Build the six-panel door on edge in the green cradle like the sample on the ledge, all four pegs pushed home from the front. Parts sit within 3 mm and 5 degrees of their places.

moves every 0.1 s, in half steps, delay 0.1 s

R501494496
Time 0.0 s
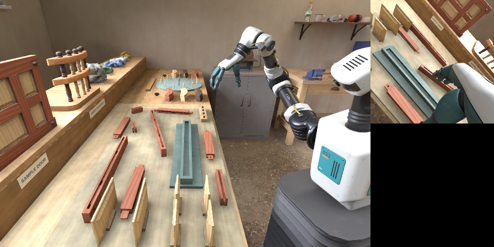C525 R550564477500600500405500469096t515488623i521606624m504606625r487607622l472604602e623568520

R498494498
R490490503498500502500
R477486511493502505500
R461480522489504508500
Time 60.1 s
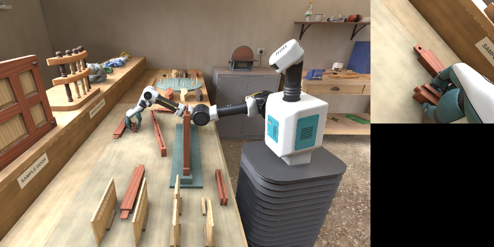C525 R430641521500600500404500471020t516530624i521566625m504565625r487563622l473563609e527616514

R504486497500488500500
R504476499t499510497
R504468499t499511497
R504464497
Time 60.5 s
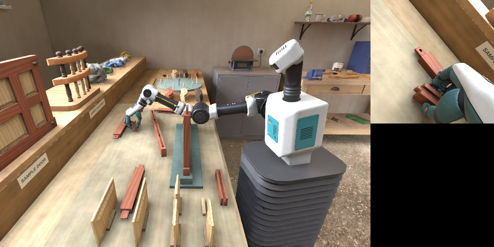C525 R430638521500600500406500466019t516530624i521565625m504564625r487563622l473562609e526613514

R504460497
R504464497
R504472497
R506484497
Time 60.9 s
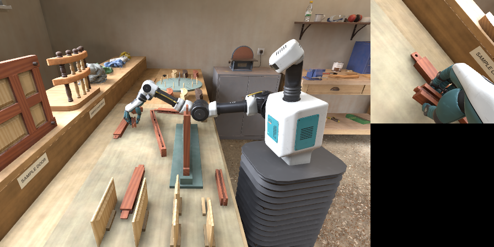C525 R430631521500600500406500466019t516530624i521565625m504564625r487563622l473562609e525609514

hold
R504496499
hold
hold
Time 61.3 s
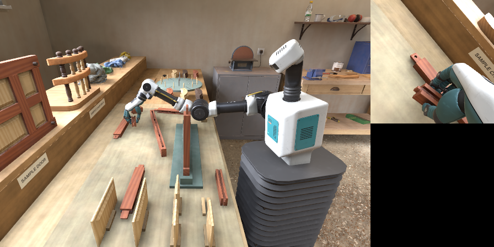C525 R430631521500600500406500466019t516530624i521565625m504564625r487563622l473562609e525608514

R506466499500508502500
R508434499501516504500t498511497
R512402496499524508500
R514392496498528510500
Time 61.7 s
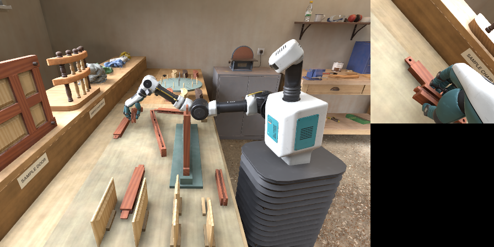C525 R430623521498600500404498473020t515530624i521565625m504564625r487563622l473562609e525607513

R514386496498532512500
R512388496496532513500
R512400496496528513500
R512416498496524513500
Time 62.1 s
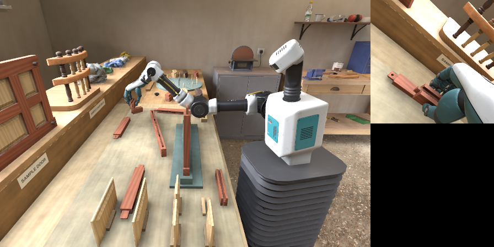C525 R432598521488599498401488497020t515530624i521565625m504564625r487563622l473562609e524600510

R508450497
R504478497
R502496500
R504496499
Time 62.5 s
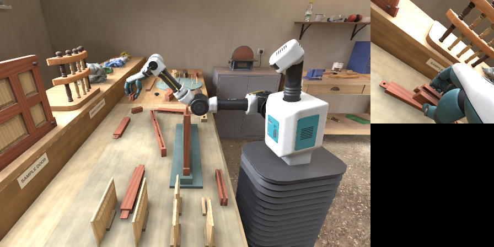C525 R433592520485599498401485503020t515530624i521565625m504564625r487563622l473562609e524598508

hold
hold
R504496497500502500500 B498502501
B494507503
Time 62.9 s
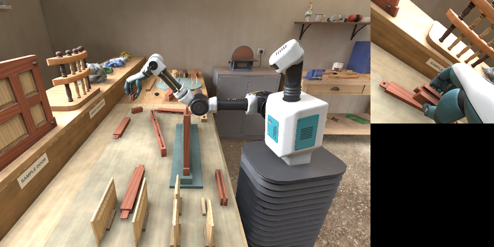C525 R433592520485599498401485503020t515530624i521565625m504564625r487563622l473562609e524598508

B487515507
B479523510
B471530513
B466535516
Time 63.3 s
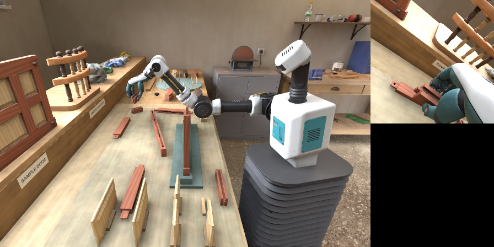C525 R441592508485599498401485501020t515530624i521565625m504564625r487563622l473562609e532599498

B461541519
B458544521
B455547522
B454548522
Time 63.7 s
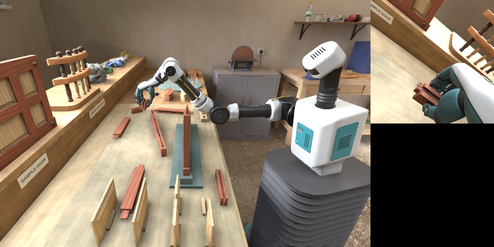C525 R459592483486599497401485495020t515530624i521565625m504564625r487563622l473562609e551598478

B455548522
B455546522
B458543520
B463539518
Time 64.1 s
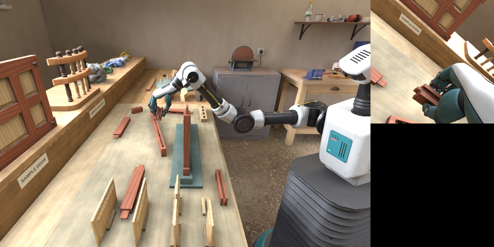C525 R479592459485599496402485490020t515530624i521565625m504564625r487563622l473562609e568598463

B468534516
B474528513
B480521509
B488514506
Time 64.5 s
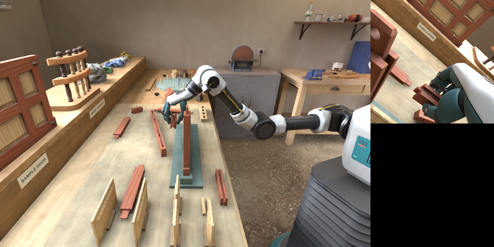C525 R494592442486599495402485486020t515530624i521565625m504564625r487563622l473562609e584598449

R500498502t497511497i500494499m500498500 B494506503
hold
hold
hold
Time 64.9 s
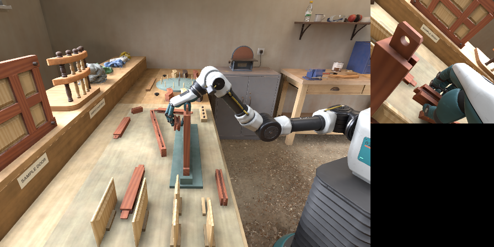C525 R497593440486599495402485485020t514530624i521564625m504564625r487563622l473562609e589598445

hold
hold
hold
hold
